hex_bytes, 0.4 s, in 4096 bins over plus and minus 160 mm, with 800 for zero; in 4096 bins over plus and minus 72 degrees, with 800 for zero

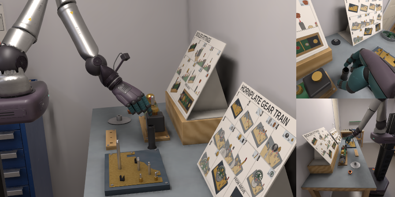R -40 453 1427, 37 87 31, 62 1 -78, 25, tips 15 19 125, 16 75 126, 6 44 74, -10 40 66, -21 39 60. Base. Camera 584, -2 27 96, 100 6 0

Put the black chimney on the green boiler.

6E38CD7FE79A7FA8BBBE1800800800800800800800800800800800800800800800800800800
